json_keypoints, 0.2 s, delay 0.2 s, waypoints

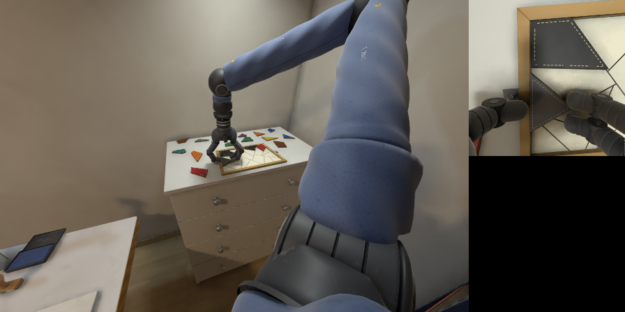R 540 -542 15, -1 -1 -100, -65 -76 2, 43, tips 0 -34 158, 15 32 160, -15 32 160. Base. Head -51 32. Camera 110 -77 433, 53 -66 -53, -78 -63 0
{"arm": {"points": [541.3, -540.1, 135.2, 560.5, -517.8, 14.6, 519.5, -566.0, 15.8], "thumb": [0.0, -33.7, 158.3], "index": [15.2, 32.0, 160.0], "middle": [-15.2, 32.1, 160.0]}, "base": [0.0, 0.0, 0.000], "head": [-0.891, 0.550]}

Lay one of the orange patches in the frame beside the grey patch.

{"arm": {"points": [544.6, -540.1, 146.3, 564.2, -517.5, 25.8, 521.8, -565.7, 26.9], "thumb": [0.0, -34.2, 158.3], "index": [15.2, 32.5, 159.9], "middle": [-15.2, 32.5, 159.9]}, "base": [0.0, -0.1, -0.001]}
